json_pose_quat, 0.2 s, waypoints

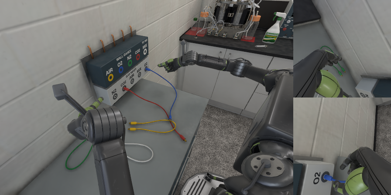R 679 -239 187, 78 56 -27, 34 -74 -58, 17, tips 16 25 124, 15 70 125, 6 44 74, -10 40 66, -21 39 60. L 532 359 342, 69 -62 -37, -37 -74 56, 96, tips 15 12 123, 21 -106 124, 4 -106 125, -13 -107 122, -28 -104 102. Base. Camera 158 481 694, 51 -55 -66, -76 -65 -4
{"right": {"position": [0.679, -0.239, 0.187], "rotation": [0.357, -0.797, 0.008, -0.487], "gripper": 0.017, "thumb": [0.016, 0.025, 0.124], "index": [0.015, 0.070, 0.125], "middle": [0.006, 0.044, 0.074], "ring": [-0.010, 0.040, 0.066], "little": [-0.021, 0.039, 0.060]}, "left": {"position": [0.532, 0.359, 0.342], "rotation": [0.357, 0.826, -0.039, 0.434], "gripper": 0.096, "thumb": [0.015, 0.012, 0.123], "index": [0.021, -0.106, 0.124], "middle": [0.004, -0.106, 0.125], "ring": [-0.013, -0.107, 0.122], "little": [-0.028, -0.104, 0.102]}, "base": [0.000, 0.000, 0.000]}

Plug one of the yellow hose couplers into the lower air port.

{"right": {"position": [0.677, -0.240, 0.188], "rotation": [0.358, -0.797, 0.007, -0.486], "thumb": [0.015, 0.025, 0.124], "middle": [0.006, 0.043, 0.074]}, "left": {"position": [0.533, 0.360, 0.342]}}
